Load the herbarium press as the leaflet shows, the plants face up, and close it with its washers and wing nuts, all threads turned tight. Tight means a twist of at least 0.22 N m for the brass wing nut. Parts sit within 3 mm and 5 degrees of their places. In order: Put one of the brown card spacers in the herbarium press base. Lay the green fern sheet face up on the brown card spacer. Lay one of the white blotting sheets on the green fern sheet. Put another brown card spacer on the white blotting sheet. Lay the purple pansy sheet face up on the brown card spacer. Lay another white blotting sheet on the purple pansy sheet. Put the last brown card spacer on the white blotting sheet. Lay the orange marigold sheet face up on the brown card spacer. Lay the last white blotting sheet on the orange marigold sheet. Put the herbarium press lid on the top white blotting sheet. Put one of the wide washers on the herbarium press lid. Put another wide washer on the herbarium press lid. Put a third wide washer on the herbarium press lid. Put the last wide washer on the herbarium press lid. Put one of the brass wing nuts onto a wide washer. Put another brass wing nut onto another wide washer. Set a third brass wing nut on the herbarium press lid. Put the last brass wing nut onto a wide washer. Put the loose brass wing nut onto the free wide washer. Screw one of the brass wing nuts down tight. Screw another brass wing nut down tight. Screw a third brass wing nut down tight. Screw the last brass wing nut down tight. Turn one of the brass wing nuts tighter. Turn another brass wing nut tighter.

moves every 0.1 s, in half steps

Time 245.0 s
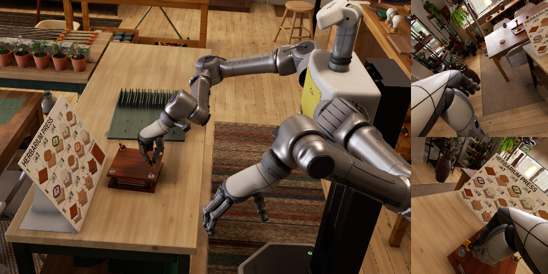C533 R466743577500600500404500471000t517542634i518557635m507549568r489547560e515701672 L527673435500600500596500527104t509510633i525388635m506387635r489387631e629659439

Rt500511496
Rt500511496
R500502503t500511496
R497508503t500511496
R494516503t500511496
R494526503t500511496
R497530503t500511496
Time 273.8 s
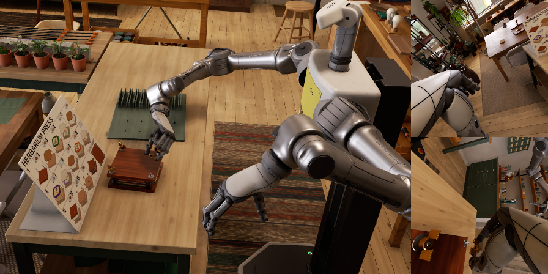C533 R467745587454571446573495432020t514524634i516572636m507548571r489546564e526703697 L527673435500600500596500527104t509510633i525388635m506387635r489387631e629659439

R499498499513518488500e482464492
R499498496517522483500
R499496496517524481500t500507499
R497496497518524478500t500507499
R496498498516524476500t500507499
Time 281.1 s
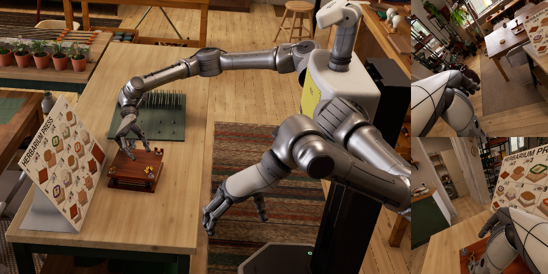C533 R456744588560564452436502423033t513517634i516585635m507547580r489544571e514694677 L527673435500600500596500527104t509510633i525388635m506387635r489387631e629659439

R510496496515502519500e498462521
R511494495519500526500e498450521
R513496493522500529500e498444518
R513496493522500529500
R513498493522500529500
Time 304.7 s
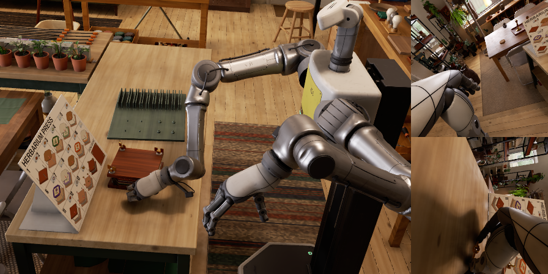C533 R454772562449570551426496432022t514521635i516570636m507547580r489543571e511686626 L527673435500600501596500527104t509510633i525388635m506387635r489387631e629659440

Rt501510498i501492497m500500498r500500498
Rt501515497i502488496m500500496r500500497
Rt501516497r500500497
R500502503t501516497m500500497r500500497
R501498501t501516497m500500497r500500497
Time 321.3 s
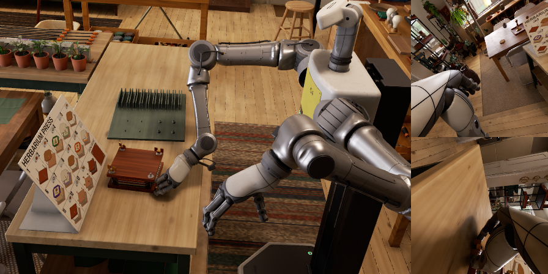C533 R474771573430570516474495404018t515527634i517575635m507547572r489544564e508679656 L527673435500600500596500527104t509510633i525388635m506387635r489387631e629659440

R508498500t500510498m500500497r500501497
R516496496500494500500t500510498m500501497r500501498
R528496492500486500500t500510498
R538498491500478500500t500510498r500502499
R541500491500474500500t500510498e500492508
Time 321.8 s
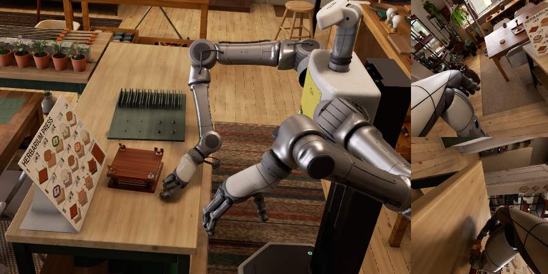C533 R480770571429570507486496401018t515527634i517575635m507548568r489546560e508679658 L527673435500600501596500527104t509510633i525388635m506387635r489387631e629659440

R540502490500474500500t500510498e500490508
R537504490499474499500t500510498e501494513
R527504494499480499500t500510498e501500507
R514508498500490500500t500510498e501504507
R506506500t500510498e500502500
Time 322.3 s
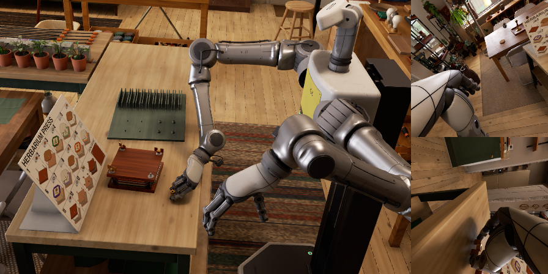C533 R487771568428570495503495400018t515527634i517575635m507548568r489547560e508679660 L527673435500600500596500527104t509510633i525388635m506387635r489387631e629659440

Rt500510498
Rt500510498
Rt500510498
Rt500510498
Rt500505499i500495499
Rt500499500i500499500
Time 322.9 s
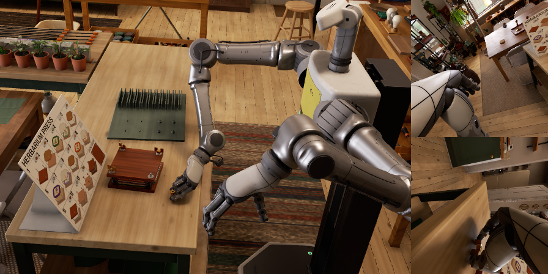C533 R487771568429570495503495400018t515527634i516575635m507548568r489547560e508679660 L527673435500600500596500527104t509510633i525388635m506387635r489387631e629659440

Ri500501500
hold
Rt500499500i500501500
Ri500501500
Rt499495500i500505500m500500501r500500501
Rt499495500i500505500m500499506r500498505
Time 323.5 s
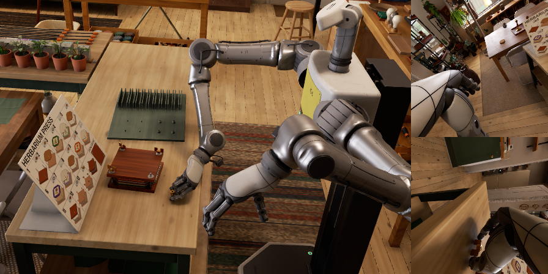C533 R487771568429570495503495400025t514523634i516580635m507548569r489547561e508679660 L527673435500600500596500527104t509510633i525388635m506387635r489387631e629659440

Rr500497507
Ri500501500m500500507r500497507
Rm500500506r500499506
Rm500500505
hold
Rr500500501
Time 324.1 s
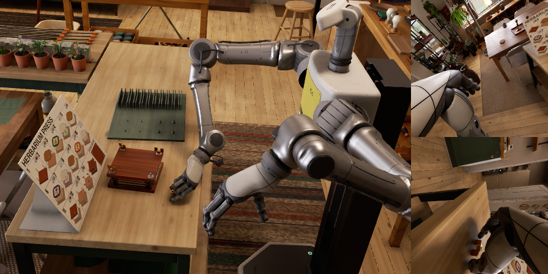C533 R487771568429570495503495400028t514520634i516582635m507547579r489544571e508679660 L527673435500600500596500527104t509510633i525388635m506387635r489387631e629659440

R501496501
R501490501
R501482501m500500501
R501472501500504500500
R501472499500512500500
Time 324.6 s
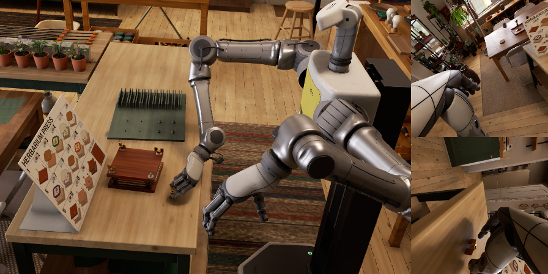C533 R487767568429570496502495400028t514520634i516582635m507547580r489543571e508676660 L527673435500600500596500527104t509510633i525388635m506387635r489387631e629659440

R502482493501522501500
R502490490501532501500e494490445
R502496490500538503500e496498438
R503500492501538504500
R502500490503538503500
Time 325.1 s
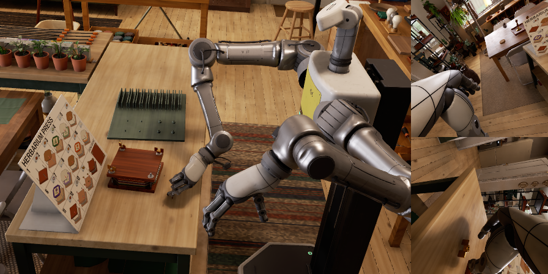C533 R487764567429569514476496403028t514520634i516582635m507547580r489543571e507675648 L527673435500600500596500527104t509510633i525388635m506387635r489387631e629660439

R502500490501540501500
R502502490503540503500
R500502492503540503500e507520438
R500500489503538503500
R500500489503538503500
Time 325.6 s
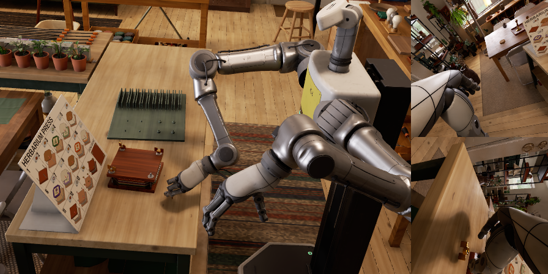C533 R487764565440568542440497420028t514520634i516582635m507547580r489543571e508681634 L527673435500600500596500527104t509510633i525388635m506387635r489387631e629659440

R500502492500540503500
R497502491500540503500
R497500491503538503500e515522447
R497500491503538503500
R497500491501538501500
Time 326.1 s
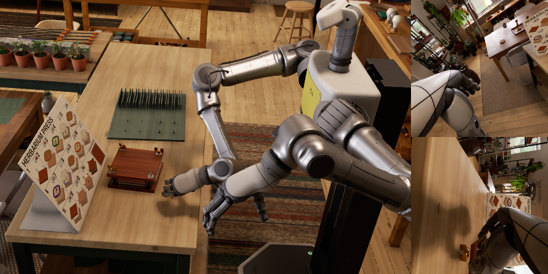C533 R486764563458566563415497447028t514520634i516582635m507547580r489543571e512689622 L527673435500600500596500527104t509510633i525388635m506387635r489387631e629659440

R499502493501538501500
R499500493501538504500
R499502493503538503500
R496502493501538501500
R496508493500534503500e525516454
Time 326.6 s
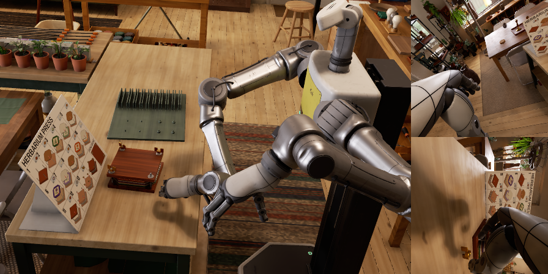C533 R486764561481564574403497478028t514520634i516582635m507547580r489543571e518697610 L527673435500600500596500527104t509510633i525388635m506387635r489387631e629659439

R497514494501528501500
R500518494501520501500
R503518497
R501514501
R500508503499500501500
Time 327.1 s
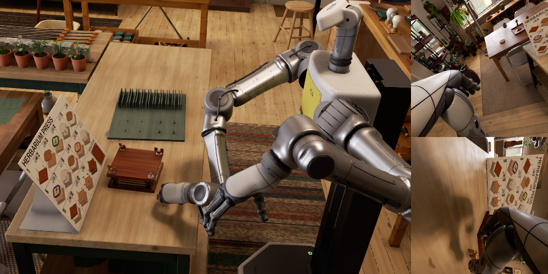C533 R486768560495564577400496497028t514520634i516582635m507547580r489543571e523701604 L527673435500600500596500527104t509510633i525388635m506387635r489387631e629659439

hold
hold
hold
R503502506t501504500i500497500
R501506510t501505500i500496500
R501508516t501505500i500496500
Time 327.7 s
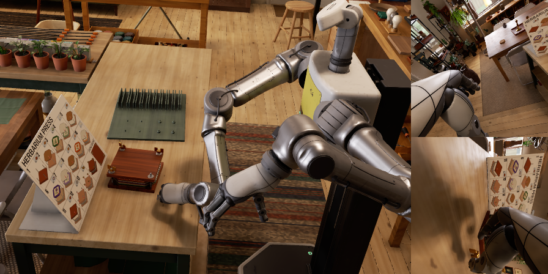C533 R486769560495564577400495497024t514523634i516579635m507547580r489543571e523702604 L527673435500600501596500527104t509510633i525388635m506387635r489387631e629659439

R501510518t501504500i500496500
R501510516t501504500i500496500
R503508511t501504500i500496500
Rt501504500i500496500
Rt501504500i500496500
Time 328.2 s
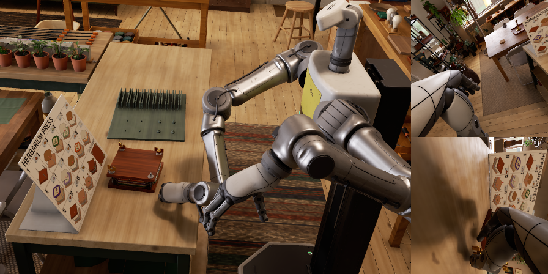C533 R486771563495564577400495497015t515529634i517574635m507547580r489543571e522703607 L527673435500600500596500527104t509510633i525388635m506387635r489387631e629659439

Rt501504500i500496500
Rt501504500i500496500
Rt501504500i500496500
Rt501504500i500496500
Rt500504500i500495500
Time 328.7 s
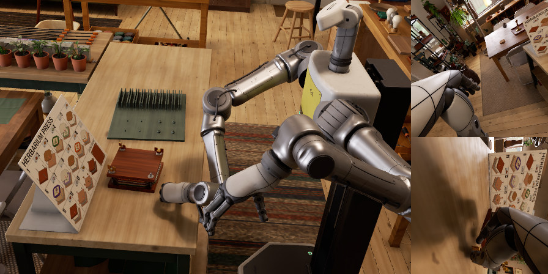C533 R486771563495564577400495497006t516535634i517567635m507547580r489543571e522703607 L527673435500600500596500527104t509510633i525388635m506387635r489387631e629659439

Rt500504500i500495500
Rt501504500i501495500
Rt501504500i501495500
Rt501504500i501495500
Rt500504500i500495500
